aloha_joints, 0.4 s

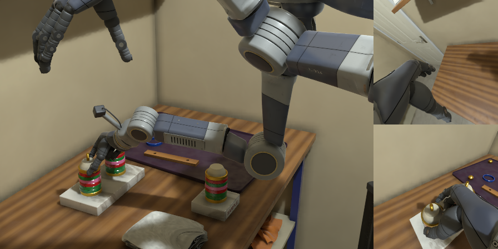R joints 31 10 0 86 -27 -51 87, 488 -511 117, 61 -7 -79, -12 -99 0, 44, tips 15 7 125, 15 87 126, 6 44 67, -10 42 59, -22 41 53. L joints -65 95 44 75 -77 -98 -5, 513 -39 538, 0 0 -100, -100 0 0, 96, tips 15 12 123, 21 -106 124, 4 -106 125, -13 -107 122, -28 -104 102. Torso joints 741. Base. Camera 571 643 721, -27 -88 -40, -95 30 -1
[-1.143, 1.654, 0.774, 1.303, -1.337, -1.717, -0.094, 1.00, 0.015, 0.012, 0.123, 0.021, -0.106, 0.124, 0.004, -0.106, 0.125, -0.013, -0.107, 0.122, -0.028, -0.104, 0.102, 0.536, 0.175, 0.006, 1.498, -0.465, -0.892, 1.522, 0.45, 0.015, 0.007, 0.125, 0.015, 0.087, 0.126, 0.006, 0.044, 0.067, -0.010, 0.042, 0.059, -0.022, 0.041, 0.053, 0.741, 0.000, 0.000, 0.000]

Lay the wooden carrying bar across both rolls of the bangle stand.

[-1.144, 1.654, 0.773, 1.305, -1.338, -1.718, -0.095, 1.00, 0.015, 0.012, 0.123, 0.021, -0.106, 0.124, 0.004, -0.106, 0.125, -0.013, -0.107, 0.122, -0.028, -0.104, 0.102, 0.549, 0.128, 0.017, 1.609, -0.426, -0.939, 1.461, 0.46, 0.015, 0.007, 0.125, 0.015, 0.087, 0.125, 0.006, 0.044, 0.073, -0.010, 0.041, 0.063, -0.022, 0.040, 0.058, 0.741, 0.000, 0.000, 0.000]
